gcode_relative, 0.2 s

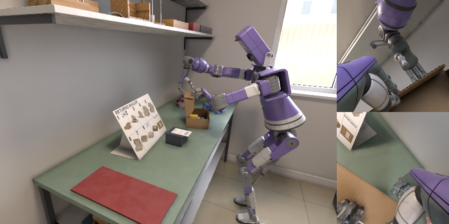R 594 -68 1061, -50 -3 -86, 86 6 -50, 65, tips 15 6 125, 21 87 125, 4 86 125, -12 88 122. L 545 -17 1035, 96 6 -28, -27 -2 -96, 0, tips 15 -36 123, 21 -50 125, 2 -52 124, -12 -50 121. Base. Camera 415 1445 1410, 20 -92 -34, -97 -22 2

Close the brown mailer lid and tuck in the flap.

T1 G91 G1 X-0.3 Y4.6 Z-17.8 A0.4 B1.1 C0.0 S44.5
T1 M100 (thumb) 0.0 4.1 0.0
T1 M100 (index) 0.0 -6.7 0.0
T1 M100 (middle) 0.0 -6.6 0.1
T1 M100 (ring) 0.0 -7.5 0.0
